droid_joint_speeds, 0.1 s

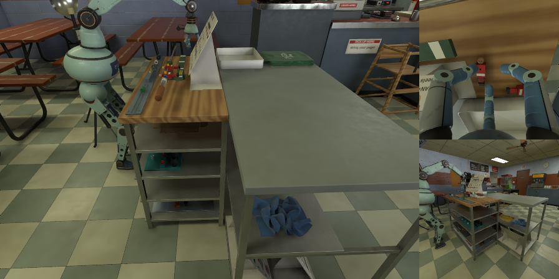R joints -9 45 70 -4 61 -41, 591 90 933, -4 -4 -100, 61 79 -6, 46, tips 0 -31 147, 27 16 147, -27 16 147. Torso joints 288. Base. Camera 662 -1657 1332, 3 83 -56, 100 -3 0

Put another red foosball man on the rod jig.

[0.05, 0.70, -1.13, -0.06, 0.46, -1.01, 0.68, 0.000, 0.000, 0.000, 0.000, 0.000, 0.000, 0.000, 0.000, 0.000, 0.000, 0.000, 0.000, 0.00]
